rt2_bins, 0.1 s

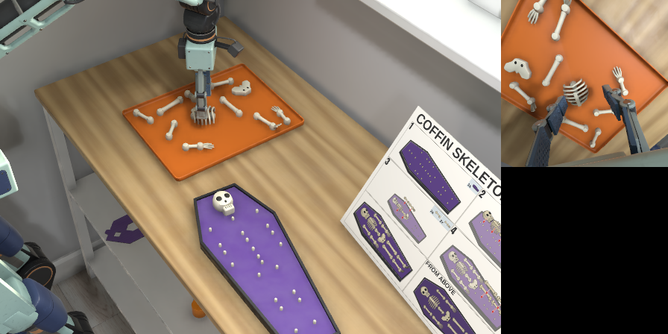R 583 6 879, 0 1 -100, -62 -78 0, 73. Base. Camera -65 -1081 1930, 41 57 -71, 81 -58 1

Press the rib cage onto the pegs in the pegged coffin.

0 130 132 122 128 127 130 121 128 128 128
